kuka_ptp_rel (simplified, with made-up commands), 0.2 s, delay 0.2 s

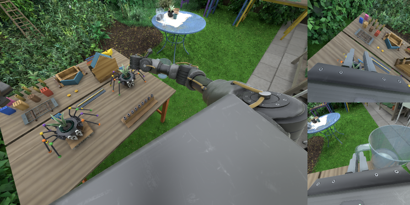R joints 57 25 -63 73 -3 -113 105, 674 -394 293, 22 -85 -47, -97 -25 0, 7. L joints 127 25 -140 109 -71 -19 29, 618 384 442, 53 49 -69, 68 -73 0, 28. Torso joints 902. Base. Camera 111 -36 784, 46 -28 -84, -51 -86 0

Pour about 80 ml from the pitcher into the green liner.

R: PTP_REL {A1 0.01, A2 0.15, A3 0.08, A4 0.38, A5 0.01, A6 -0.23, A7 -0.09}
R: GRIP(5.2)
L: PTP_REL {A1 0.22, A2 0.02, A3 0.05, A4 0.20, A5 -0.13, A6 0.10, A7 0.10}
SET_torso({t1 -1.1})
